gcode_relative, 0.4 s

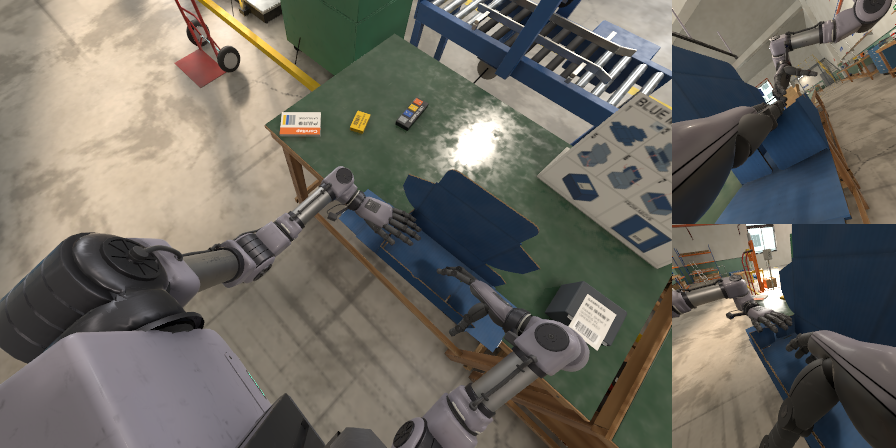R 437 -104 926, -52 40 -75, 68 73 -8, 96, tips 15 -26 116, 27 118 117, 5 119 118, -17 120 114, -42 114 94. L 485 120 833, 8 -58 -81, -25 78 -58, 29, tips 53 -104 75, 30 -143 97, 5 -153 102, -20 -144 97, -44 -121 86. Base. Camera 198 41 1596, 25 27 -93, 73 -68 0

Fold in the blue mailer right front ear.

T1 G91 G1 X-0.3 Y-1.2 Z0.9 A0.2 B-0.5 C0.0 S96.0
T2 G91 G1 X-0.3 Y-0.8 Z-1.6 A0.0 B0.0 C0.0 S29.1
T2 M100 (thumb) 1.2 -0.1 0.9
T2 M100 (little) -0.1 -0.4 0.3
